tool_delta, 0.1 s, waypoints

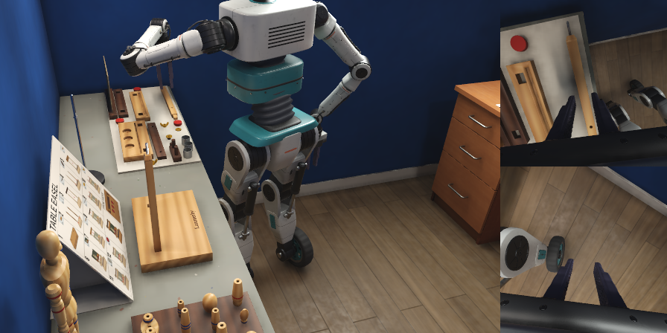R 328 1242 1972, 0 100 0, 79 0 61, 42. L -341 844 1961, 5 100 -1, 97 -4 25, 33. Base. Camera 1728, 1 54 84, 100 -3 0

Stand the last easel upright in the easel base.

R500500500500500500500 L482501508502474496500 B500500500
